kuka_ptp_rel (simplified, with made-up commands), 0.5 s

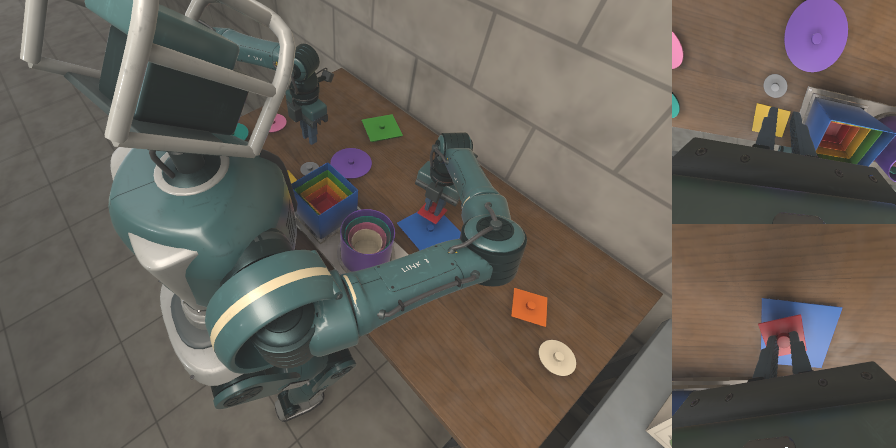R joints 90 12 -105 73 -86 75 40, 516 -31 61, 0 0 -100, 36 -93 0, 17. L joints 84 74 -81 133 -89 93 -112, 326 277 151, 0 0 -100, 15 -99 0, 19. Torso joints 377. Base. Camera 38 -402 811, 26 50 -83, 87 -49 -2

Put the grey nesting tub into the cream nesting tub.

R: PTP_REL {A1 -0.02, A2 -0.10, A3 0.00, A4 -0.12, A5 0.01, A6 0.03, A7 -0.03}
R: GRIP(12.2)
L: PTP_REL {A1 -0.04, A2 0.06, A3 -0.02, A4 -0.06, A5 -0.01, A6 -0.06, A7 -0.12}
SET_base({forward 7.5, left 22.9, turn_left 0.01})
